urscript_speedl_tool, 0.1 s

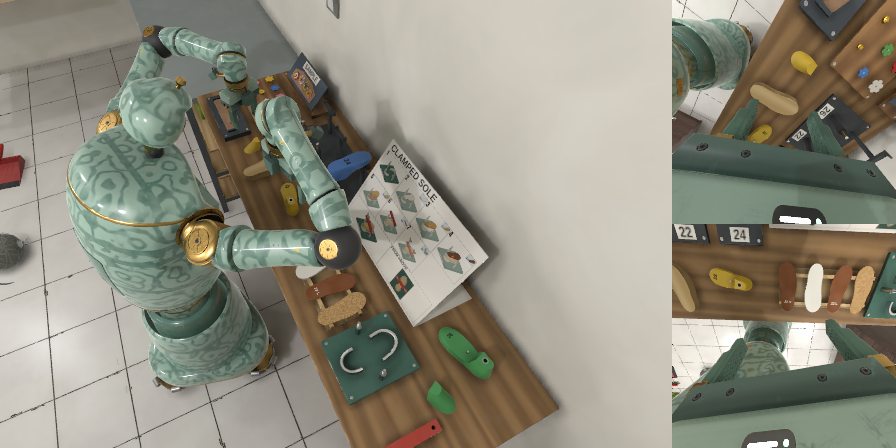R -118 767 650, 0 100 0, 66 0 -75, 110. L -285 865 1002, 0 100 0, 64 0 77, 69. Base. Camera 1059, 0 82 57, 100 0 0

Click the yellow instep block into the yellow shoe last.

speedl(in_tool([0.000, 0.000, 0.000, 0.00, 0.00, 0.00]), a=5) # right
rq_move(0) # right
speedl(in_tool([0.049, 0.055, 0.124, -0.02, 0.02, -1.39]), a=5) # left
rq_move(96) # left
set_base([0.000, 0.000, 0.00])
